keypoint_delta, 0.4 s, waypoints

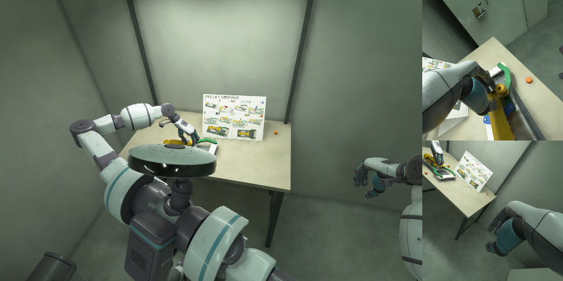R 502 690 485, 0 100 0, -1 0 100, 28, tips 22 33 153, 34 82 155, 9 82 154. L -198 972 1068, 0 100 0, -97 0 26, 26, tips 19 -39 152, 33 -85 154, 9 -85 155. Base. Camera 1075, -4 67 74, 100 6 0

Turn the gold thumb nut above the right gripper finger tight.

R500501501500499494500499503t500500500m500500500 L491500475492500501506500498t502508501i500502500m500500500 B500500500
